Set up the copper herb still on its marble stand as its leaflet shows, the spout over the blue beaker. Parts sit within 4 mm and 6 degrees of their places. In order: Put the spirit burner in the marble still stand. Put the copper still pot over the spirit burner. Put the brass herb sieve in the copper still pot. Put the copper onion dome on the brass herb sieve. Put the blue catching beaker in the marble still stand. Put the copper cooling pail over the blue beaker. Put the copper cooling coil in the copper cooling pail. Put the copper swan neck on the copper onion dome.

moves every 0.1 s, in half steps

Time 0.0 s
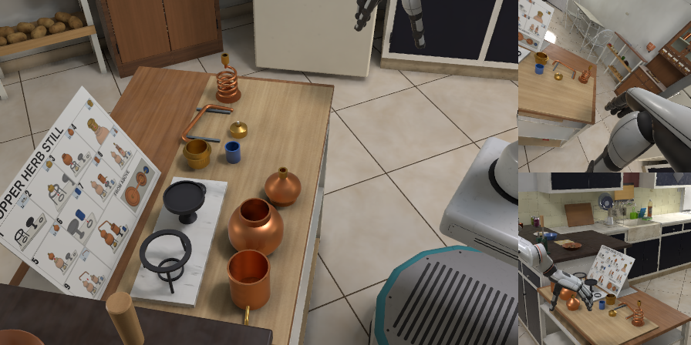C546 R572690550500600501418500557136t521485675i530648677m506649678r482650673l460647646e641594445

hold
Ri499500500m500498500
Ri497500500m500473498r500485502l500497502
Ri494500500m501437479r501441491l502469509
Ri493500499m502423446r502416458l509424494
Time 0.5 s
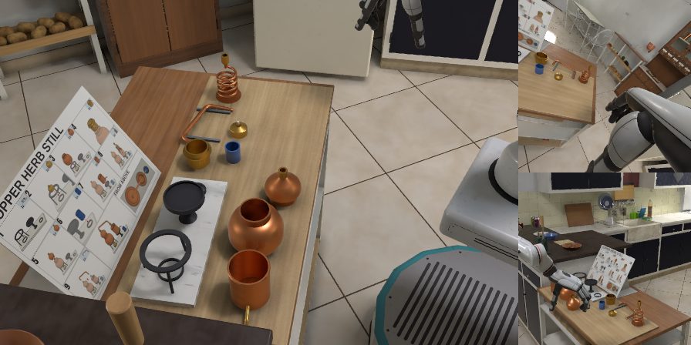C546 R572690550500600501418500557118t521485675i525648677m506600666r483607670l462626654e641594445

Rm503445439r503430425l510414454
Rm502478457r502469435l506446436
Rr501494470l501486452
R500500500m500499491r501500496l500501479
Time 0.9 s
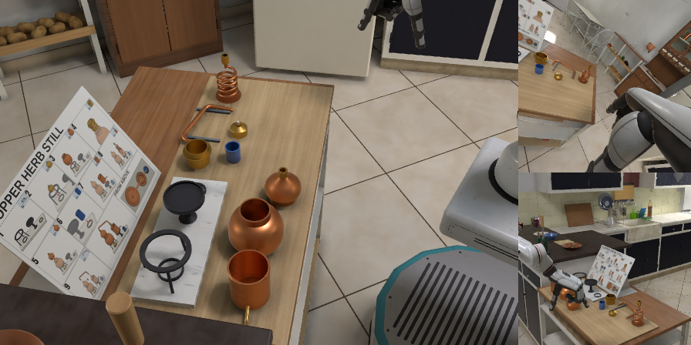C546 R572690550500600501418500557097t521484675i522643678m509562611r485556598l469555591e641594445

Ri500501500m500500494r501500496l501502491
R498498499t500506501i500496500l501501495
R496496499t500511501i500490500
R485496496t500513501i500488500
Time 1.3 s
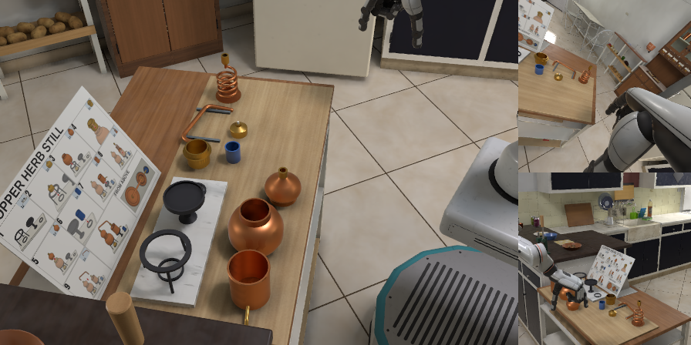C546 R571689550500600501418500557084t522493676i522635678m509562606r486557594l470556585e641594445

R472500492t500513500i500489499
R458504491500502500500t500512500i500488500
R447506489500504500500t499512500i499488500
R438508487502504501500t500513500i500487500
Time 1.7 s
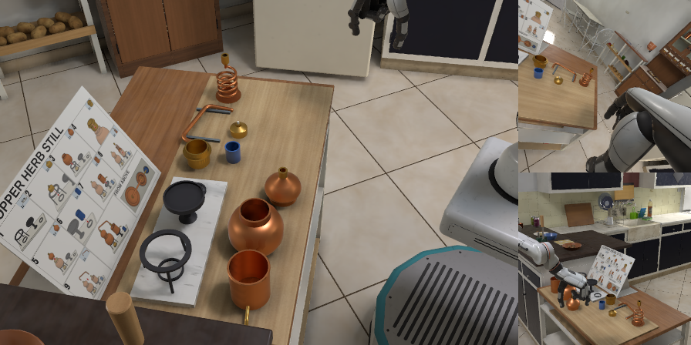C546 R561690548501600500419500558061t521508677i521620678m509562606r486557594l470556585e641594448

R435508484t500512500i500488500
R435510484500502503500t500511500i500488500
R435510487500504503500t500510500i500488500
R435510487502504501500t500510500i500488500
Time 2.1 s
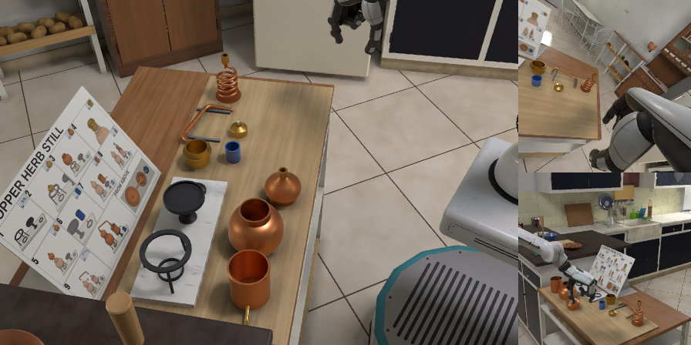C546 R549692546500600501420500560042t521521677i522606678m509562606r486557594l470556585e638594453

R433510486502504501500t500510500i500495500
R433512486500504503500t500510500i499496500
R433516486502504504500t500502499i500495499m500500499r500500499
R436516486502504504500t501511498i501483497m500500496r500501497l500500497
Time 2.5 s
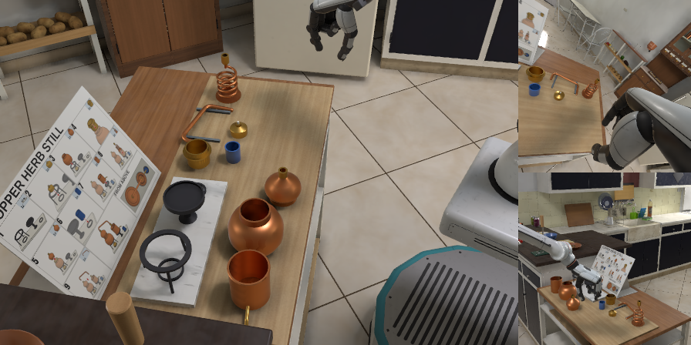C546 R534695543500600501422499562027t521532676i522599678m509562605r486557594l470556585e633594459

R436516486500504503500t500503500i500499500m500500501r499500500l501500500
R437516488502504501500t501508499i501495499m500500499r500500499l500500499
R438518487502504501500t500498501i499508501m500500502r500500502l500500502
R436520486500504503500i499505501m500500501r500500501
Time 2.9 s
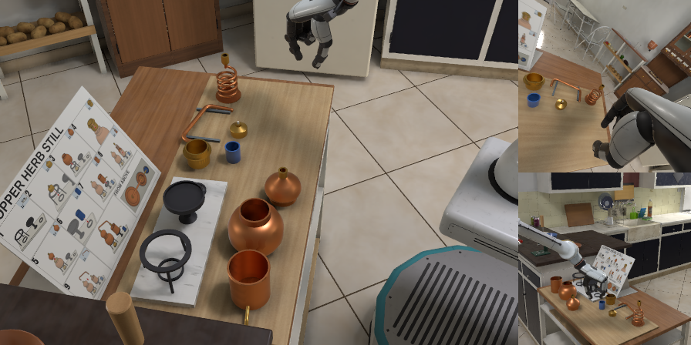C546 R518700539500600501424499565019t522537676i522594677m509562604r486557593l469556584e624595464

R438520487502506504500
R439520488
R439522485502504501500
R441524487502504501500
